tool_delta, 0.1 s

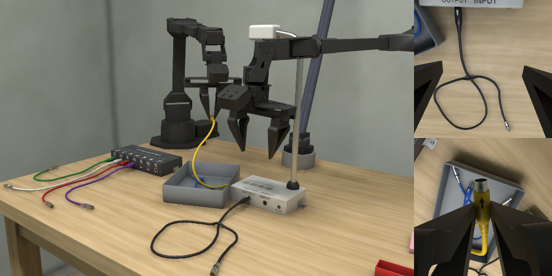R 14 202 1049, -1 100 -2, 99 1 13, 11. L 102 224 794, -3 100 4, 76 5 -65, 66. Camera 378, 0 24 97, 100 0 0

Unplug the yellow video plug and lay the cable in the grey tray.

R485491556500501499495
